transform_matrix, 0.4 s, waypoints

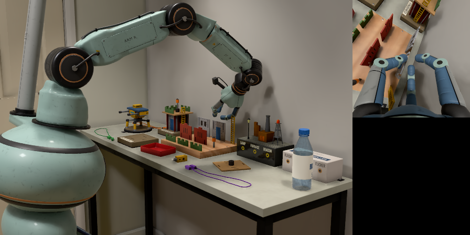R 606 106 816, 0 72 -69, 100 1 1, 21, tips 0 -18 147, 16 9 147, -16 9 147. Camera -487 -1235 1121, 54 82 -18, 83 -55 -1
matrix: -0.011 1.000 0.001 0.606 0.694 0.007 0.720 0.106 0.720 0.008 -0.694 0.816; gripper: 0.021; thumb: 0.000 -0.018 0.147; index: 0.016 0.009 0.147; middle: -0.016 0.009 0.147

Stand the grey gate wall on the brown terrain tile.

matrix: -0.011 1.000 0.001 0.605 0.694 0.007 0.720 0.098 0.719 0.009 -0.694 0.809
